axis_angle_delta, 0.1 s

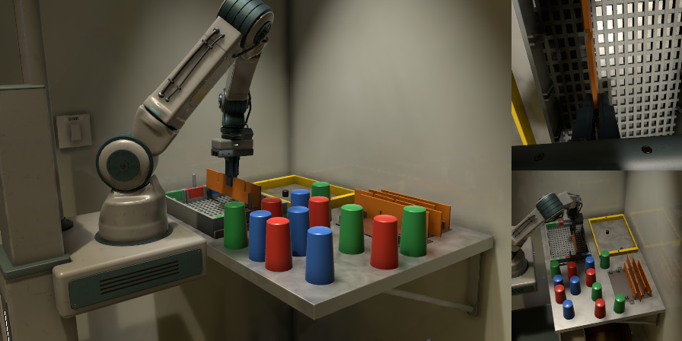R 413 171 91, -7 1 -100, -100 0 7, 3. Base. Camera -288 -1002 413, 54 81 -21, 83 -56 -3

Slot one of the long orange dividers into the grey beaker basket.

position: -0.4 0.2 0.0; rotation: -0.10 -0.98 0.15 3.9; gripper: 0.0
base: 0.0 0.0 0.0
